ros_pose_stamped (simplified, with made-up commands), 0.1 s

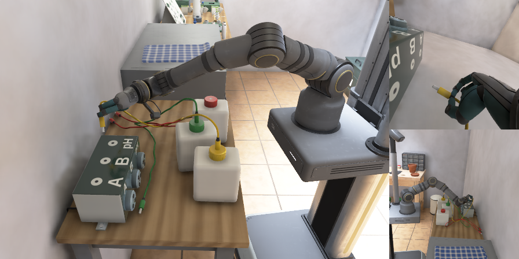R 711 40 193, 92 11 -37, 11 84 53, 0, tips 14 30 91, 17 45 92, 6 38 52. Base. Camera 564 714 591, -13 -81 -57, -99 15 1
pose: {position: {x: 0.7111, y: 0.0403, z: 0.1926}, orientation: {x: 0.199, y: 0.804, z: 0.200, w: 0.523}}
gripper: {position: 0.0000}
thumb: {thumb_x: 0.0145, thumb_y: 0.0303, thumb_z: 0.0905}
index: {index_x: 0.0171, index_y: 0.0452, index_z: 0.0923}
middle: {middle_x: 0.0057, middle_y: 0.0380, middle_z: 0.0525}
base: {forward: 0.0000, left: 0.0000, turn_left: 0.000}

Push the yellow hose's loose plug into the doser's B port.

pose: {position: {x: 0.7106, y: 0.0559, z: 0.1888}, orientation: {x: 0.133, y: 0.803, z: 0.193, w: 0.549}}
thumb: {thumb_x: 0.0157, thumb_y: 0.0359, thumb_z: 0.0880}
index: {index_x: 0.0172, index_y: 0.0398, index_z: 0.0894}
middle: {middle_x: 0.0057, middle_y: 0.0380, middle_z: 0.0524}
base: {forward: -0.0001, left: 0.0000, turn_left: 0.000}
